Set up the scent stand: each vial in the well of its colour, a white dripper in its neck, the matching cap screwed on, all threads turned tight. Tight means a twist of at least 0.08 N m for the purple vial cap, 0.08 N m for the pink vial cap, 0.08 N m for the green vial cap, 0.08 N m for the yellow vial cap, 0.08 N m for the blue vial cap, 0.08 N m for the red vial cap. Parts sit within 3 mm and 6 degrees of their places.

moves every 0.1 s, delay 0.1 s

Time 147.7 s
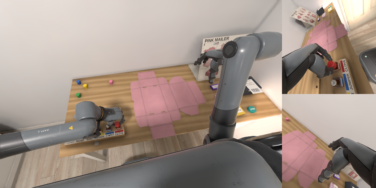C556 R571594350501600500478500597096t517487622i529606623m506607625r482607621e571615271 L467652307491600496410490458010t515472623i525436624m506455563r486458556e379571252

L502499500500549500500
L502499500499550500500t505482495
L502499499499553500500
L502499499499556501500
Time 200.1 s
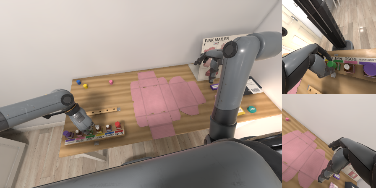C556 R571594349501600500478500597096t517487622i529606623m506607625r482607621e571615271 L428653300495600506428492569010t518472623i525437625m506455563r486457556e376559252

L500500499500520501500
L500500499500515501500t502472490
L500500500500510500500
L500500500500507500500
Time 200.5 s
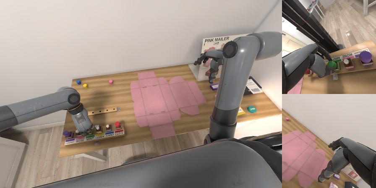C556 R571594349501600500478500597096t517487622i529606623m506607625r482607621e571615271 L429653299497600508450491586010t519472623i525437625m506455563r486457556e377561256

L500500500500499500500
hold
Lt500472490
hold
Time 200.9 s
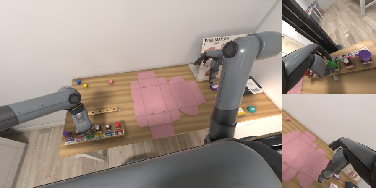C556 R571594349501600500478500597096t517487622i529606623m506607625r482607621e571615271 L429653299497600508451492587010t519472623i525437625m506455563r486457556e378561256

hold
L500500500500500500500t500480494i498520493
Lt500494499i499506499
Lt500501500i500499500
L500499500t500501500i500499500
L500490500t500502500i500499500
L499481504500498500500t500502500i500499500
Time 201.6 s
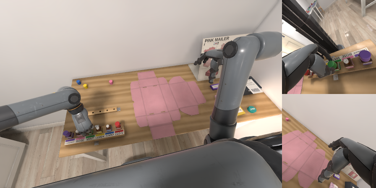C556 R571594350501600500478500597096t517487622i529606623m506607625r482607621e571615271 L428653299497600508451492587013t519474624i525434625m506455563r486457556e377561256

L491479521500486501500t500506500i501494500m500501502r500501502
L483483538500473501500t499505500m500500506r500501505
L479489547500464500500m500500506r500501505
L479495547500460500500m500500506r500501505e502500505
